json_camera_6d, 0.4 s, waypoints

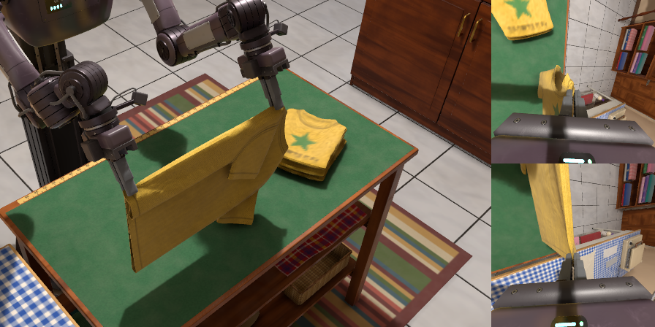R -217 46 1092, 32 89 33, 62 7 -78, 3. L 68 -133 1303, 32 89 32, 62 6 -78, 3. Base. Camera 1121, 6 -72 -69
{"right": {"position": [-0.217, 0.046, 1.092], "rotation": [0.719, -0.449, 0.531, 0.619, 0.067, -0.782], "gripper": 0.003}, "left": {"position": [0.068, -0.133, 1.303], "rotation": [0.714, -0.451, 0.535, 0.623, 0.061, -0.780], "gripper": 0.003}, "base": [0.000, 0.000, 0.000]}

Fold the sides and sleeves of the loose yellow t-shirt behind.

{"right": {"position": [-0.235, 0.035, 1.107], "rotation": [0.719, -0.448, 0.531, 0.619, 0.068, -0.782], "gripper": 0.000}, "left": {"position": [0.049, -0.143, 1.318], "rotation": [0.713, -0.452, 0.535, 0.623, 0.061, -0.780], "gripper": 0.000}, "base": [0.000, 0.000, 0.000]}
